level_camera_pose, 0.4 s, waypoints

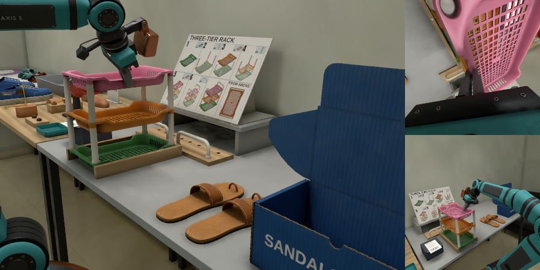R -205 163 1036, 11 83 54, -61 -38 70, 4. Base. Camera 1195, 0 29 96, 100 -1 0
R449541509511583554439462570004 B500500500

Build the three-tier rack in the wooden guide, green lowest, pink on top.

R449541509511583554439463570026
